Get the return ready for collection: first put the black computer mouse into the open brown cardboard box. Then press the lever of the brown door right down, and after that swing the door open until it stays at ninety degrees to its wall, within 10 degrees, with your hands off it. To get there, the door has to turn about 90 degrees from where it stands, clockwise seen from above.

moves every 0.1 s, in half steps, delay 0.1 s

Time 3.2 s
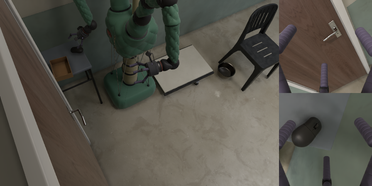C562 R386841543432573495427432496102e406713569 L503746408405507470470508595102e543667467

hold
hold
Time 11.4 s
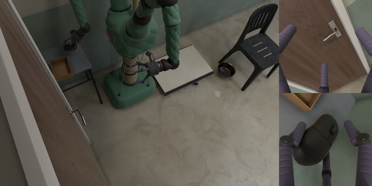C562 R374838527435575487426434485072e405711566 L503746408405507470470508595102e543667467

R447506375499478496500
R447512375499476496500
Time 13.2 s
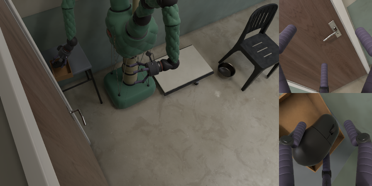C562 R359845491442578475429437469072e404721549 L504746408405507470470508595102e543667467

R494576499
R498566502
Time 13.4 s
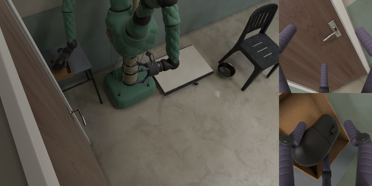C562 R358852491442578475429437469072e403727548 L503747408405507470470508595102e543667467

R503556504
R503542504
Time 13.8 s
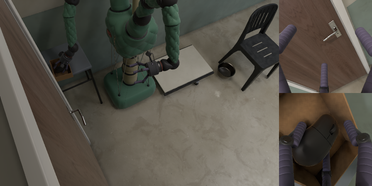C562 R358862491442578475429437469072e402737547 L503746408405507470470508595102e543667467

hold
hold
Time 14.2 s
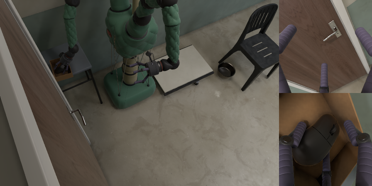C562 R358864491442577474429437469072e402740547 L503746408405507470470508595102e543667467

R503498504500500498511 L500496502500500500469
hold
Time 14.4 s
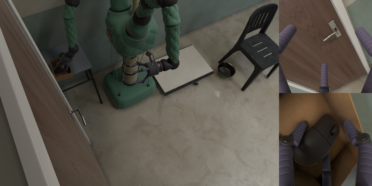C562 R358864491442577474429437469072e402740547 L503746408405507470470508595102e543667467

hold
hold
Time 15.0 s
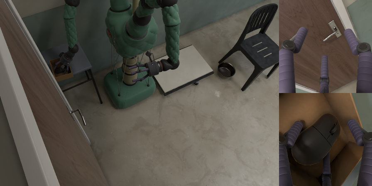C562 R358864491443578474429437469084e402739547 L503746408405507470470508595071e543667467

R500460502 L443534463525486490500
R500446500 L428544452530482487500
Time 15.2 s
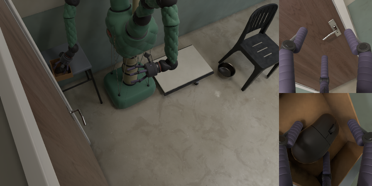C562 R358862491443578474429437469084e402738547 L500749405406510468468504595071e543667467

R500436502 L422548447534480486500
R500428502 L419550445536480485500
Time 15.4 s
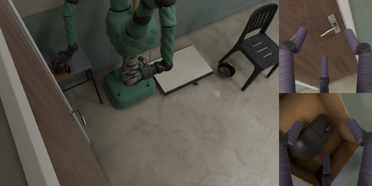C562 R358858491443578474429437469084e402735547 L494753401408517464463497593071e541667466

R503422506500500502500 L419550445536478485500
R510420510499498504500 L419550445536478484500
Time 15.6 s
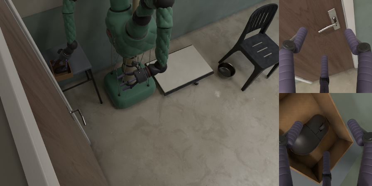C562 R358852491443578474429437469084e402729548 L487757395411524462458488590071e539667464

R517422517497496507500 L417552446536478484500
R527426526497492507500 L417550446536478484500
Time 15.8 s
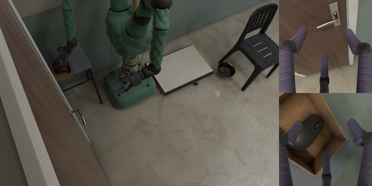C562 R359845492442577474430436468084e403723549 L480762390415532459452481586071e536668462

R532430529495490509500 L417552446536478485500
R536434532494490509500 L417550446536478485500
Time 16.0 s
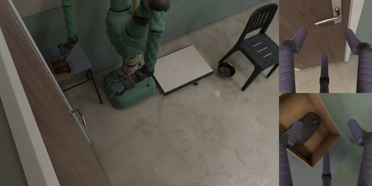C562 R361839494441575471432434467084e404717552 L473767385419540458446474580071e533669460

R537434534494490511500 L415554444534480486500
R538434534494488511500 L413556444532482486500
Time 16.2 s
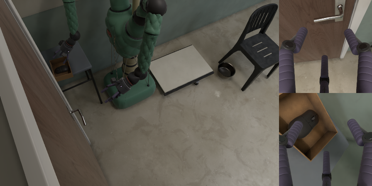C562 R364834497440573468435432467084e406712555 L466772380423548458440468574071e530671456

R538434534494488511500 L411560445526484487500
R537436534494488511500e512452534 L411562447521486490500
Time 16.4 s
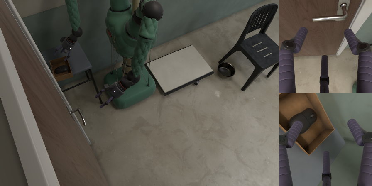C562 R367828499438570465439429466084e407708558 L458777375427555460436464567071e525674452

R534440533494490509500 L416562452515490493500
R532444529495490509500 L426558458509492496500
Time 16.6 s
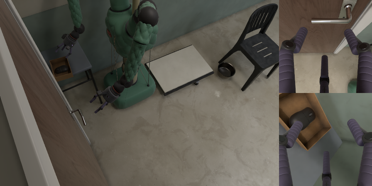C562 R371823502437568462442426465084e409703562 L451782370430559461432462563071e521678446

R526458522497492507500 L442548470
R517474515 L467526484
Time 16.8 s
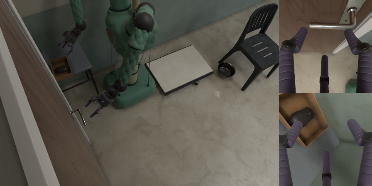C562 R373818504437566459445425464084e410699564 L444788366431561461431460560071e516683441

R508486509498498502500
hold
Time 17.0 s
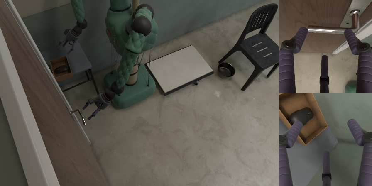C562 R374817505437565458446424464084e411697566 L442790365431561461430460560071e513686439

L500496502
hold
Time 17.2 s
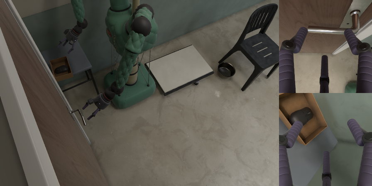C562 R375816506437565457447424464084e411697567 L441790365432561461430460560071e513687439

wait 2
R500498502
L503492506
hold
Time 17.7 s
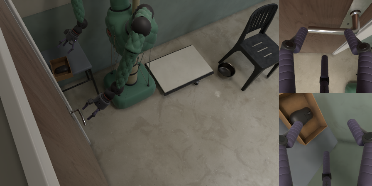C562 R374816505437565457446424464084e411697567 L441790365432561461430460560071e513687439

hold
hold
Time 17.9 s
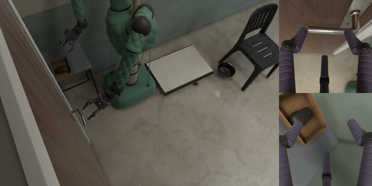C562 R374816505437565457446424464084e411697567 L442790365432561461430460560071e513686439

hold
L478516492
L456534479500502498500
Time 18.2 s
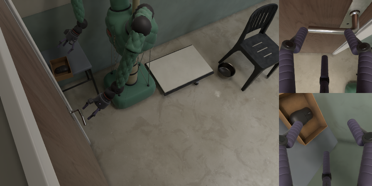C562 R374816505437565457446424464084e411697566 L442790365432561461430460560071e513686439

L443546474
L443544474
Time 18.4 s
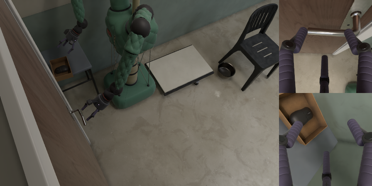C562 R375816506436564457447424464084e411697566 L439793363432562461430461560071e511689437

L453536478
L465528484
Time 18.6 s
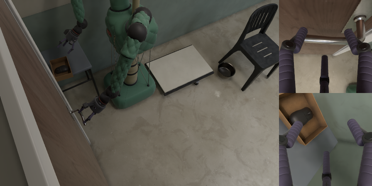C562 R374816505437565458446424464084e411697566 L433797361432562461430461560071e507694435

L478514492
L489504498
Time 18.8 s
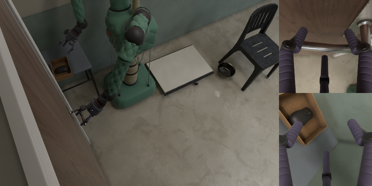C562 R374816505437565457446424464084e411697566 L430800359432562461430461560071e505698433

L496498501
hold
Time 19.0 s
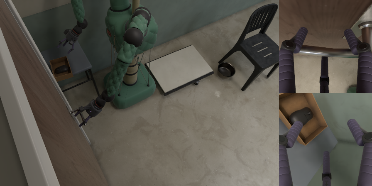C562 R374816505437565457446424464084e411697567 L429801358432562461430461560071e504699432

hold
hold
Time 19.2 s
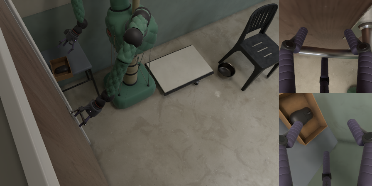C562 R374816505437565457446424464084e411697567 L428801358432562461430461560071e503700432

L503496504500500500460
L503496504500500500460
L503496504500500500460
hold
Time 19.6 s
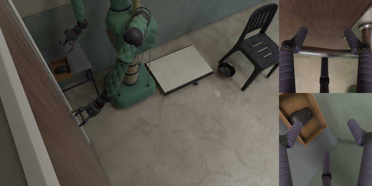C562 R374816505437565457446424464084e411697567 L429801358432562461430461560071e503700432

L500496502500500500460
L501496504500500500460
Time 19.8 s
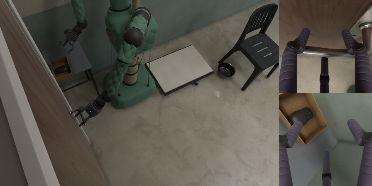C562 R374816505437565457446424464084e411697567 L429801358432562461430461560055e503700432

L501494504500500500464
hold
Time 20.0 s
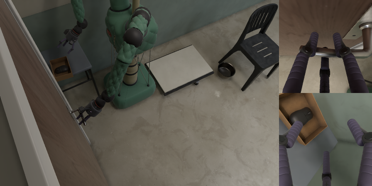C562 R374816505437565457446424464084e411697567 L429801358432562461430461560031e503700432

hold
L500496502
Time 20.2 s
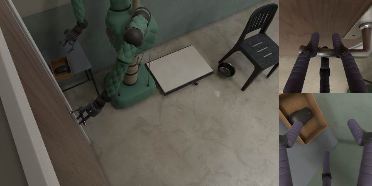C562 R374816505437565457446424464084e411697567 L429801358432562461430461560024e503699432

L500496502498500500500
hold
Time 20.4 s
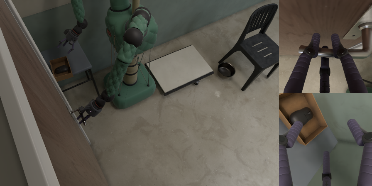C562 R374816505437565457446424464084e411697567 L429801358432562461430460560024e503699432

L500500502505500503500
L498510502516502511500
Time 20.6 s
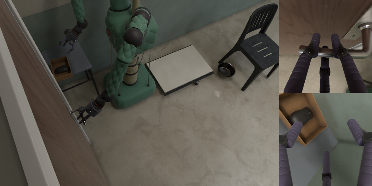C562 R374816505437565457446424464084e411697566 L429801358432562461430460559024e503699432

L499520504529502517500
L497526507538502522500
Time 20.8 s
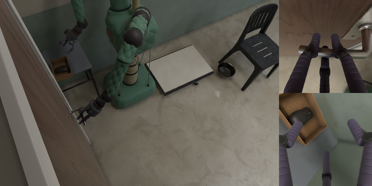C562 R374816506437564457446424464084e411697566 L428802358431562463431457558023e504700432

L497528509541502523500
L496528511541500523500
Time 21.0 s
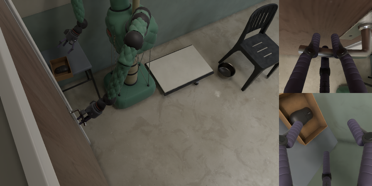C562 R374816505437565457447424464084e411697566 L428804358427561470434447553023e504703429

L494528513541500523500
L493528516541500523500
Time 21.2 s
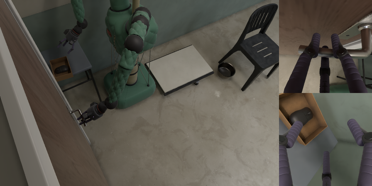C562 R374816505437565457446424464084e411697566 L428806359422559478438436546023e505708427

L491526518541500523500
L491526520539500524500
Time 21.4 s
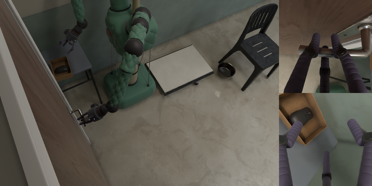C562 R374816505437565457447424464084e411697567 L427809360418556485443427538023e505713425

L491522520534500520500
L493516517527500516500
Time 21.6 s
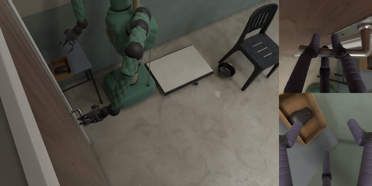C562 R374816505437565457447424464084e411697567 L427811361415551491449419528023e505718424

L495512515518500509500
L498506511
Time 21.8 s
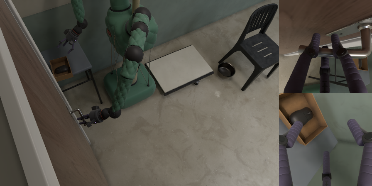C562 R374816505437565457446424464084e411697567 L426812362412547496453414521023e505722423

L506504513504502501500
L522502519502504502500
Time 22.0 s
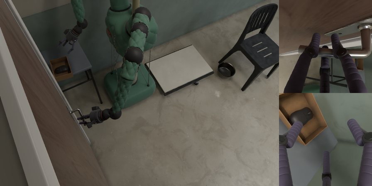C562 R374816505437565457447424464084e411697567 L426813362411546497455413518023e505724423

L543502527500508500500
L569500536498512498500
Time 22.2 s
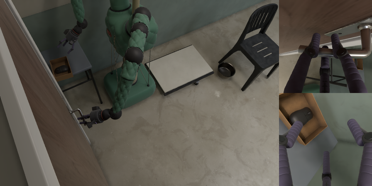C562 R374816505437565457446424464084e411697567 L427813363411545498455413518023e506724423

L589498541495516497500
L603496541489518494500
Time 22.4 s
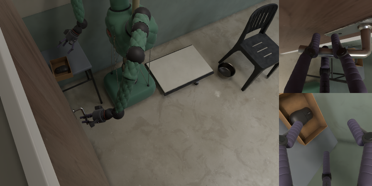C562 R374816505437565458446424464084e411697567 L432813365411546500455413520023e508722423

L612492537483520493500
L617488532474520490500
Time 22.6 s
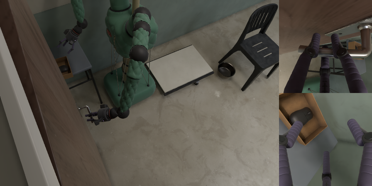C562 R374816505437564457447424464084e411697567 L440812368412547504456414525023e513719423

L622484525467520488500
L624480521463520486500
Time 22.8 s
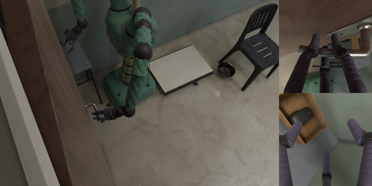C562 R374816506437564457447424464084e411697567 L450811371413549506455417533023e518715424

L623478517459520487500
L622478513457520489500
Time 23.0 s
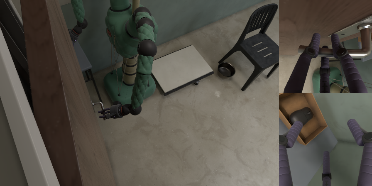C562 R374816506437564457446424464084e411697567 L460809373416553506454423545023e523710426

L622478511458520491500
L623478509460520493500
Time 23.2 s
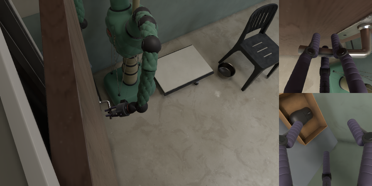C562 R374816506437564457446424464084e411697566 L470807374418557504455431556023e528706428

L623480507464520494500
L624482502469520495500
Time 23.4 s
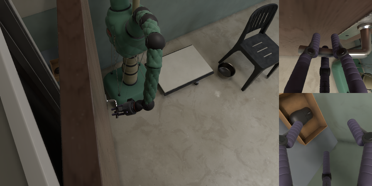C562 R374816506437564457446424464084e411697566 L480805375419559502457439567023e533702430

L624484500473520497500
L623486496477520498500
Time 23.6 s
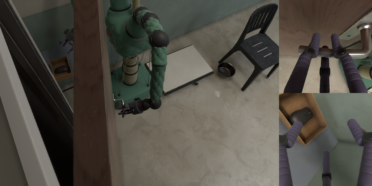C562 R374816505437564457447424464084e411697566 L491804376420560502461446574023e538701432

L619490493479520498500
L612492490484518499500
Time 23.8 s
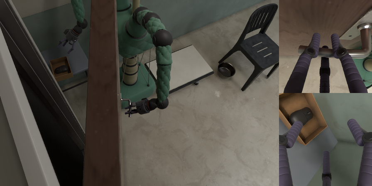C562 R374816505437564457447424464084e411697566 L501803376421561503466451580023e542701433

L601492488486516499500
L589492488488514500500
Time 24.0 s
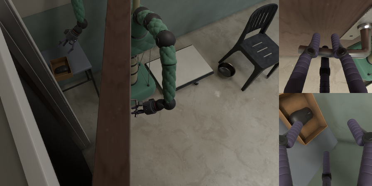C562 R374816505437564457447424464084e411697566 L511802375421561505470455584023e546703433

L573494487488512500500
L559494488488510502500
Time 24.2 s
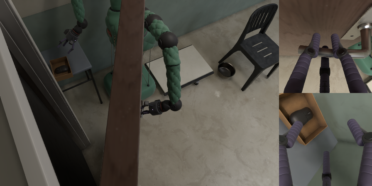C562 R374816505437564457447424464084e411697566 L519801375422562507474457587023e549705433

L541494491
L523494494492504499500
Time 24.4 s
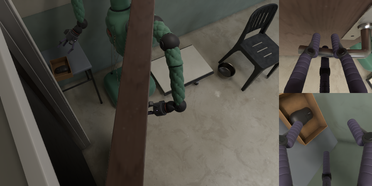C562 R374816505437564457447424464084e411697566 L525801374422562509477459588023e551708433

hold
L502494498494502499500
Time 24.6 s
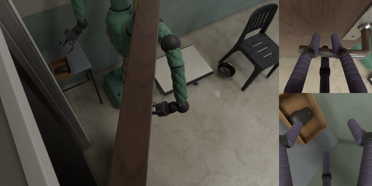C562 R374816505437564457447424464084e411697566 L527801374422561509478459589023e552709433

hold
hold
L500496502500500500500
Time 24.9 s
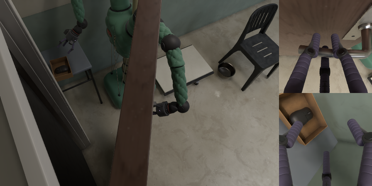C562 R374816505437565457446424464084e411697567 L528801373422562509478459589023e553709433

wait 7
L501496504500500500540
L501496504500500500540
